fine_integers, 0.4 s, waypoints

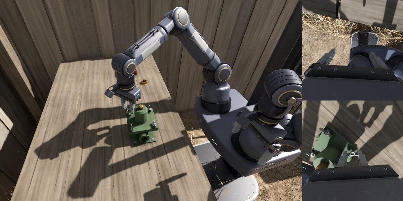R 540 -122 96, 0 0 -100, 65 -76 0, 33. L 220 220 173, 0 0 -100, 0 -100 0, 110. Base. Camera 607 440 641, -22 -72 -66, -96 29 0
54031,-12223,9645,29425,10883,-8,3274,21994,22016,17286,-31406,1,35,11000,0,0,0

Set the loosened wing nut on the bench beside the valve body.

55930,-15321,10745,30405,7719,-30,1774,21973,22019,17291,-31393,2,13,11000,-3,0,1
